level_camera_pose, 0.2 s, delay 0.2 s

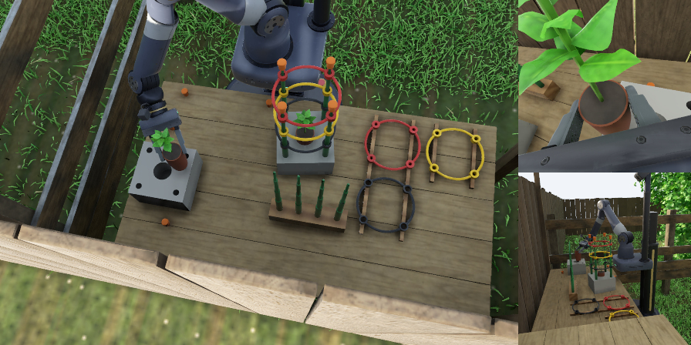R -352 1207 495, 27 56 -78, -94 -1 -34, 57. Base. Camera 2087, -8 94 33, 100 8 0
R412802374527556422406499466057 B500500500

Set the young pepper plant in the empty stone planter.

R397806372525556421405500469054
